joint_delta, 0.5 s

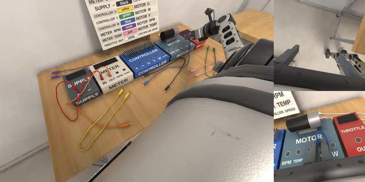R joints -4 58 43 55 78 -61 -50, 379 -744 108, 76 -13 -64, -17 -99 0, 11. L joints -25 66 52 127 84 -111 11, 294 428 216, 20 -3 -98, -15 -99 0, 110. Torso joints 476. Base. Head -43 54. Camera 93 -50 479, 43 -39 -81, -68 -73 0

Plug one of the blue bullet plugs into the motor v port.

R503494496495500507493489 B500500500
